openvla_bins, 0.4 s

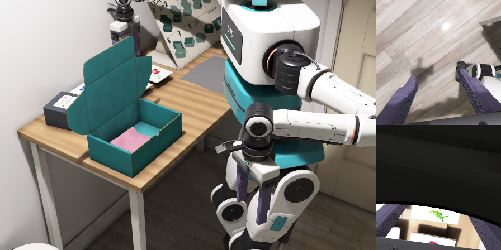R -241 -271 2213, 0 82 57, 55 -48 69, 110. L 155 201 1346, 0 82 57, -46 -51 73, 78. Base. Camera 1106, 0 -82 -57

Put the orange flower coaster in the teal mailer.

127 143 139 128 128 128 218 128 128 128 128 128 128 156 128 128 128
